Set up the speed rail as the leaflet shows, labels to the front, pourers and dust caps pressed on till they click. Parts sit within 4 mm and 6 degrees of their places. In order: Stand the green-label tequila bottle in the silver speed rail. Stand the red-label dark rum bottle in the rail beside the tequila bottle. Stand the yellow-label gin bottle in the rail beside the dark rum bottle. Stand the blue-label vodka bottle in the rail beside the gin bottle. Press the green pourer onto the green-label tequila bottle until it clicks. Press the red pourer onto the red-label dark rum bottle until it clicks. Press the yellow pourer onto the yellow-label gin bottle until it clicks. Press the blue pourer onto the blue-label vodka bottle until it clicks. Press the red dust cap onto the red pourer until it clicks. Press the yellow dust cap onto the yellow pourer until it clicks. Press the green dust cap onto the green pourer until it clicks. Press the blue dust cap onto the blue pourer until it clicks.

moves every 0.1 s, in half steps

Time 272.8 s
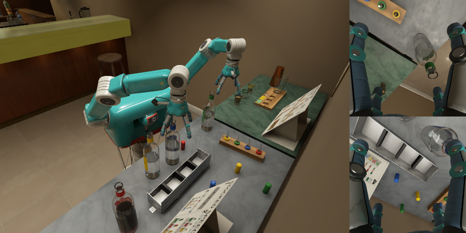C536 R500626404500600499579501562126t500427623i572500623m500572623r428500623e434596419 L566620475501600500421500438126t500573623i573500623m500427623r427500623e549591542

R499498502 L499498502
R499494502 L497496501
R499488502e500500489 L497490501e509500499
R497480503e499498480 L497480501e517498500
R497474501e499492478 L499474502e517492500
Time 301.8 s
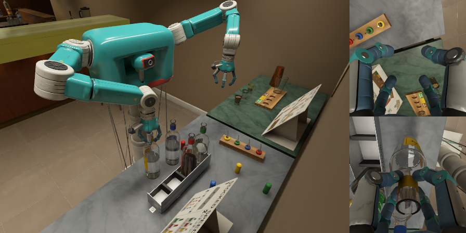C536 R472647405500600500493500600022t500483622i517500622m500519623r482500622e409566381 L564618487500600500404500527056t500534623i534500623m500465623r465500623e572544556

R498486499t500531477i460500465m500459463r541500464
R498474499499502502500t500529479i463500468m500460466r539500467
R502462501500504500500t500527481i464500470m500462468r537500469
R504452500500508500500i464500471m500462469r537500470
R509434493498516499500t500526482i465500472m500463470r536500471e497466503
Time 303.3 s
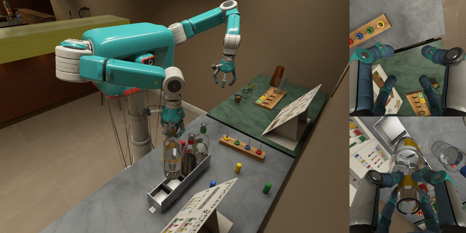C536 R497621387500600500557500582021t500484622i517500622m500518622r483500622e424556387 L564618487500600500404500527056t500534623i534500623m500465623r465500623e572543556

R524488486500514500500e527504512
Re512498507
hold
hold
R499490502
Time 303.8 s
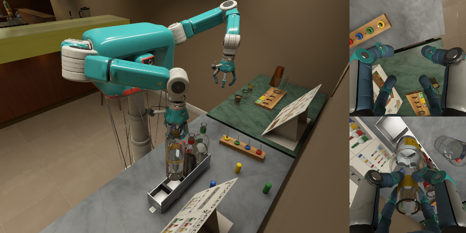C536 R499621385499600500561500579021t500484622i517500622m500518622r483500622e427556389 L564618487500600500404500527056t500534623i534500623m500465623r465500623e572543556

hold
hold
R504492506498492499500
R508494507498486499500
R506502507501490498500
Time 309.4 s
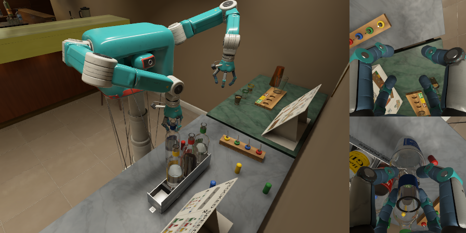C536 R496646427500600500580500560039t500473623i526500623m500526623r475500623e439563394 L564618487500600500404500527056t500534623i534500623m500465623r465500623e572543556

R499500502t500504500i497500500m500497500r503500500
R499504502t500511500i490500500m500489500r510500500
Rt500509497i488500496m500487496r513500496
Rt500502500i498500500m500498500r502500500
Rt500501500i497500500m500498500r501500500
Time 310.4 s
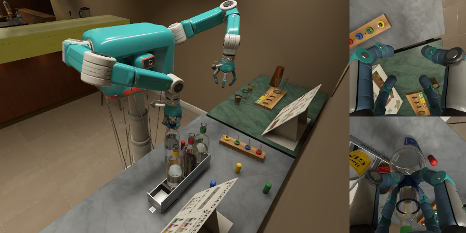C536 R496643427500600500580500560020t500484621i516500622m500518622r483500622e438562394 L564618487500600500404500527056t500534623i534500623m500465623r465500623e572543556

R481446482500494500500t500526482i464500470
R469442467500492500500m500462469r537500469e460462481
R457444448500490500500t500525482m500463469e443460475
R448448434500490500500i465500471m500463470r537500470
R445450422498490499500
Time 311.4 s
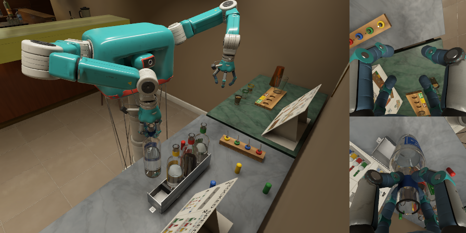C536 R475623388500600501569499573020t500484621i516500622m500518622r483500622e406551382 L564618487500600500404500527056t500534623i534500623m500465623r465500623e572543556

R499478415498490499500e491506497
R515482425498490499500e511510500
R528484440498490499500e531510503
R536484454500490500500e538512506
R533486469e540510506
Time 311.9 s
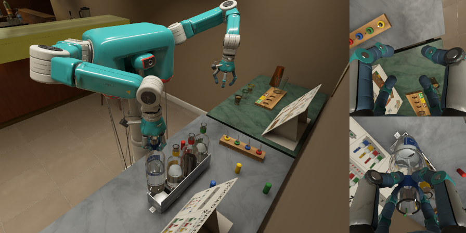C536 R481621370500600501562499579020t500484621i516500622m500518622r483500622e410555382 L564618487500600500404500527056t500534623i534500623m500465623r465500623e572543556

R523490483498496499500e532506505
R513490494e516502504
Re504500501 L497496503
hold
hold
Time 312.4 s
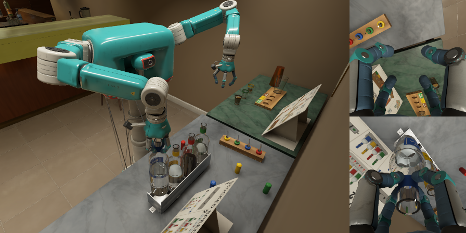C536 R484621368500600500561500579020t500484621i516500622m500518622r483500622e414556383 L564618487500600500404500527056t500534623i534500623m500465623r465500623e572543556

hold
hold
R501490509500490500500
R503492514500480500500
R504504512
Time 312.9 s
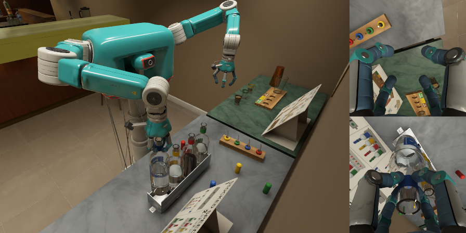C536 R485621369500600500554500584020t500484621i516500622m500518622r483500622e414556383 L564618487500600500404500527056t500534623i534500623m500465623r465500623e572543556

R500516506500496500500
R497526503
R497534501e505518498
R499538502e509518499
R499534504e503518499
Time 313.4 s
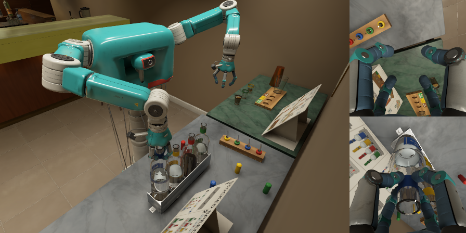C536 R485632369500600500553500585020t500484621i516500622m500518622r483500622e415561383 L564618487500600500404500527056t500534623i534500623m500465623r465500623e572543556

R498532506e507518498
R499532504e504518500
R497532501e503522499
R497532503e504520500
R499522504e506512500
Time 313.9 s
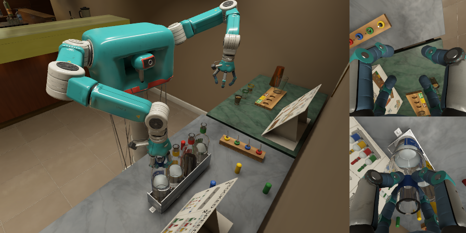C536 R485643370500600500553500585020t500484621i516500622m500518622r483500622e417567383 L564618487500600500404500527056t500534623i534500623m500465623r465500623e572543556

R499514504
R499506502
R497504503
R499498504
hold
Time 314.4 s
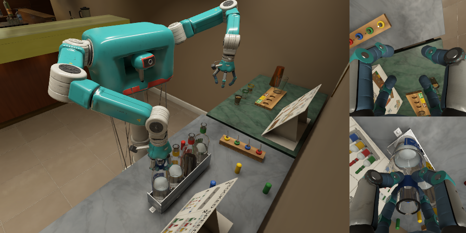C536 R485646370500600500553500585020t500484621i516500622m500518622r483500622e417569383 L564618487500600500404500527056t500534623i534500623m500465623r465500623e572543556

Rt500525483i465501471m500462469r537501469
hold
R497502503t500519489i471501480m500469479r531501479
R497500503t500507497i489500495m500488495r512500495
R497494503t500499500i501500500m500501500r499500500
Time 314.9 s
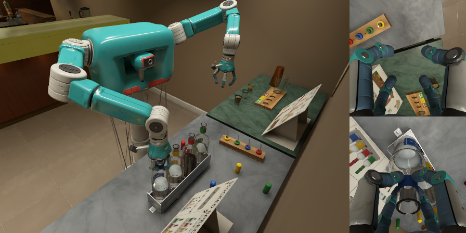C536 R485646370500600500553500585022t500483622i517500622m500518623r482500623e417569383 L564618487500600500404500527056t500534623i534500623m500465623r465500623e572543556

R497482503t500498500i502500500m500502500r498500500
R499464502500502500500t500497500i503500500m500503500r497500500
R499442502500504500500t500497499i503500499m500503499r497500499
R497432501500506500500t500486500i513500500m500512500r487500499
R492440504500506500500t500483500i514500501m500513500r484500499
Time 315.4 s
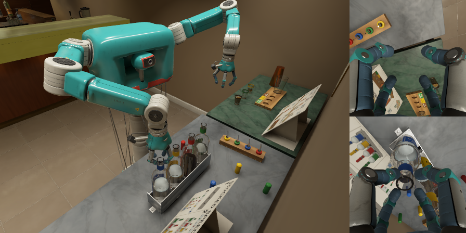C536 R484634370500600500556500583038t500473622i524500622m500525622r473500622e415564382 L564618487500600500404500527056t500534623i534500623m500465623r465500623e572543556

R483452505500506500500t500487501i513500501r487500500e477466500
R459450508500506500500t500495501m500507501r494500501e457462495
R432442516500506500500t500500501r500500501e428454493
R404442522500508500500
R381452529500508500500m500501500
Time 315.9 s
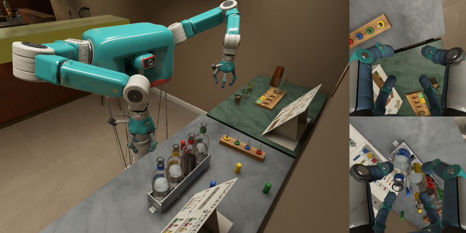C536 R467620373500600500561500579056t500465623i534500623m500534623r465500623e400553381 L564618487500600500404500527056t500534623i534500623m500465623r465500623e572543556

R371470533500506500500
R369488533500506500500
R378496532502506501500e386486526
R392496528502506501500
R421492522
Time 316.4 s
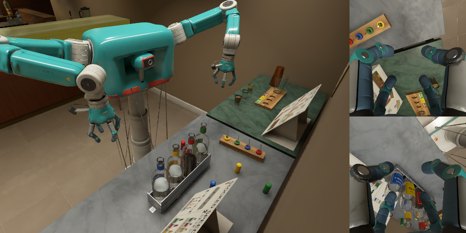C536 R435618381501600500566500575056t500465623i534500623m500535623r465500623e367547387 L564618487500600500404500527056t500534623i534500623m500465623r465500623e572543556

R448492513501502503500
R475494506
hold
R500498500500500500500
hold
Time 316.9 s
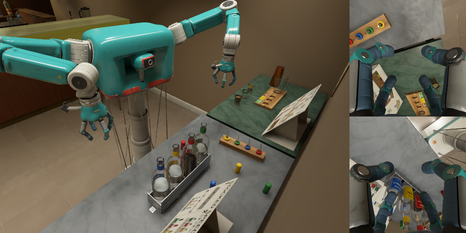C536 R431617382500600500566500575056t500465623i534500623m500535623r465500623e360547389 L564618487500600500404500527056t500534623i534500623m500465623r465500623e572543556

B499500500
B491500496
B478500491
B470500486
B472500486
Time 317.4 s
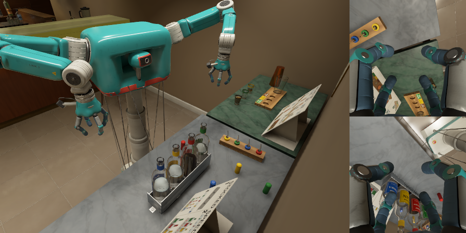C536 R422617391500600500568500574056t500465623i534500623m500535623r465500623e353547397 L557618493501600500404500529056t500534623i534500623m500465623r465500623e568543561

B484499489
B495499490
B499500487
B500500477
R495494509 L495496507 B500499467
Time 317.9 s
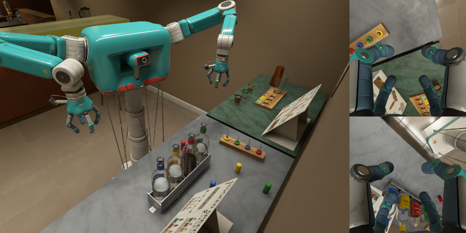C536 R414618393500600501572500569056t500465623i534500623m500535623r465500623e345547406 L556618486500600500406500535056t500534623i534500623m500465623r465500623e569543556

R489492513 B500498460
B500496450
B500496439
L501498492 B500496431
R499498504 B501495427
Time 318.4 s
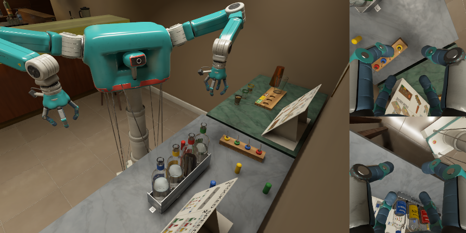C536 R389617401500600500585500552056t500465623i534500623m500535623r465500623e326547426 L547618462500600500416500554056t500534623i534500623m500465623r465500623e575543529

R498496506 L499496504 B500492426
B500489425
B501487419
R498498499500502500500 B502485418
B502483424
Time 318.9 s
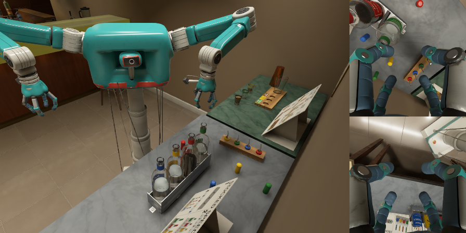C536 R360617420500600500597500525056t500465623i534500623m500535623r465500623e307547461 L529618432500600500435500576056t500534623i534500623m500465623r465500623e575543488

B503481430
B503479437
B502477449
B501475456
R504496501 B500474457
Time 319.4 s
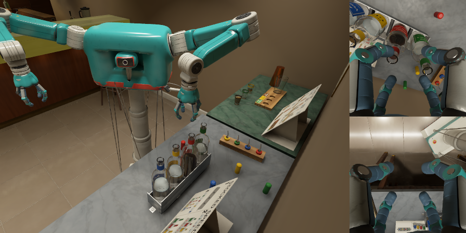C536 R342617438500600500600500502056t500465623i534500623m500535623r465500623e299547492 L509618412500600500454500589056t500534623i534500623m500465623r465500623e566543454

B500472465
L499498502 B500471473
B499470484
R503498499500498500500
hold
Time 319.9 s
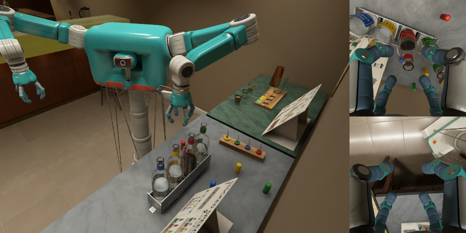C536 R338617442500600500600500497056t500465623i534500623m500535623r465500623e298547502 L503618407500600500459500591056t500534623i534500623m500465623r465500623e562543444

hold
L499498502
L500498500
hold
hold
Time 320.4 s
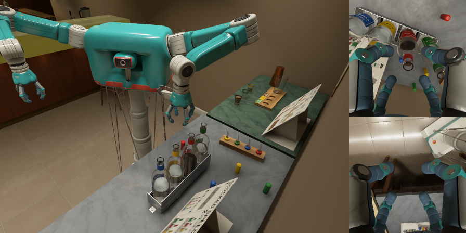C536 R338617442500600500600500497056t500465623i534500623m500535623r465500623e298547502 L503618407500600500460500592056t500534623i534500623m500465623r465500623e562543444

hold
hold
hold
B500500500
Le505514498
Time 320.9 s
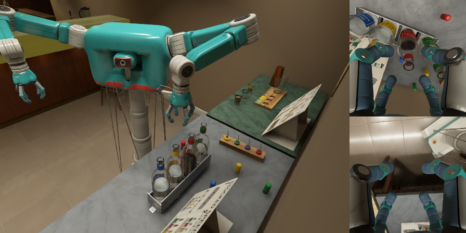C536 R338617442500600500600500497056t500465623i534500623m500535623r465500623e298547501 L503618406500600500460501591056t500534623i534500623m500465623r465500623e561543443

Le510528497
Le511532498
Le510530497
L499498504e508526496
Le508528496
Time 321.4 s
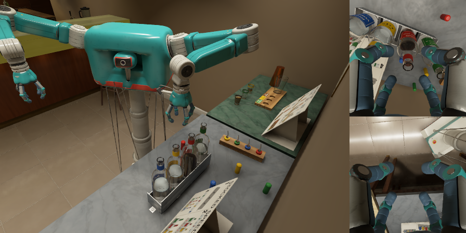C536 R338617443500600500600500497056t500465623i534500623m500535623r465500623e298547502 L503618407500600499460501591056t500534623i534500623m500465623r465500623e564551443

Le508532496
Le504530495
hold
hold
hold
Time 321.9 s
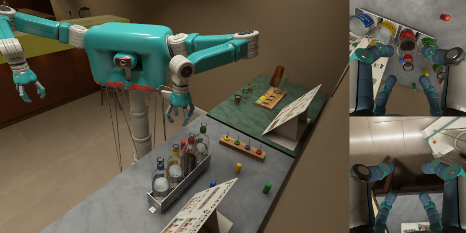C536 R338617443500600500600500497056t500465623i534500623m500535623r465500623e298547502 L503618407501600500460501591056t500534623i534500623m500465623r465500623e565556442

L502498501t500501500i501500500m500499500r499500500
L516498508500494500500
L535502519500486500500
L562506529500474500500t500501500
L587510536500466500500
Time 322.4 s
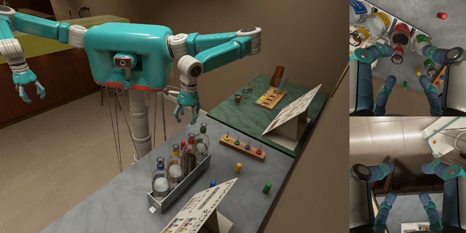C536 R337617443500600500600500497056t500465623i534500623m500535623r465500623e298547502 L513619411501600500447501585057t500535623i535500623m500465623r465500623e570555449

L606520543500460500500
L612530548500458500500
L614542550500458500500
L609552551500460500500
L602562552500460500500
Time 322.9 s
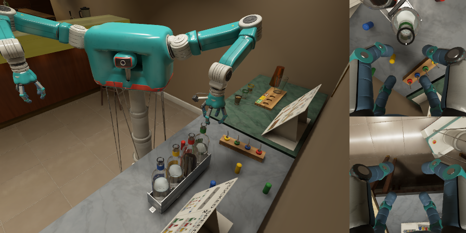C536 R338617443500600500600500497056t500465623i534500623m500535623r465500623e298547502 L543631423500600500419500559058t500536623i535500623m500465623r465500623e579549477

L597568555500458500500
L594572556500458500500
L592576557500458500500
L587578558499458497500
L586580557499458497500
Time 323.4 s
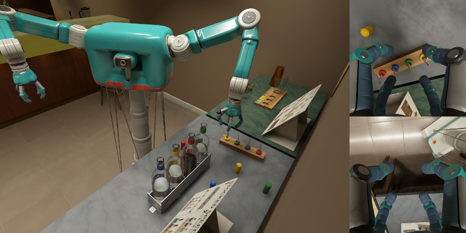C536 R338617443500600500600500497056t500465623i534500623m500535623r465500623e298547502 L567652438500600500403500523058t500536623i535500623m500465623r465500623e579545486

L583582558500460500500
L581584558500460500500
L573578550501460498500
L563568542501464498500
L547550530499476497500
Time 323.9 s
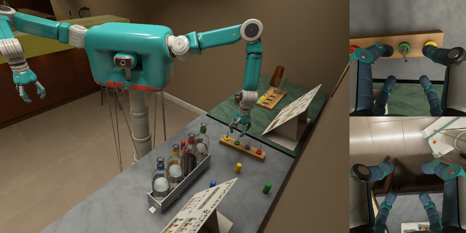C536 R338617443500600500600500497056t500465623i534500623m500535623r465500623e298547502 L587673451500600500401500487058t500536623i535500623m500464623r465500623e581552479

L529532519499486497500
L516516510
L505504504500498500500
hold
hold
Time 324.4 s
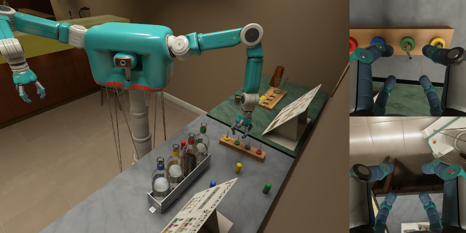C536 R338617443500600500600500497056t500465623i534500623m500535623r465500623e298547502 L590677453500600500401500483058t500536623i535500623m500464623r465500623e581556477

hold
hold
L498498499
hold
hold
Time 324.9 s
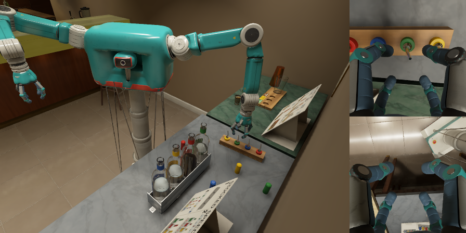C536 R338617443500600500600500497056t500465623i534500623m500535623r465500623e298547502 L589677453500600500401500483058t500536623i535500623m500464623r465500623e581556477

hold
L496512494t500495500i495500500m500505500r505500500
L493528491
L495544492t500495500i495500500
L501552498t500497499i496500499m500504499r504500499e498546459
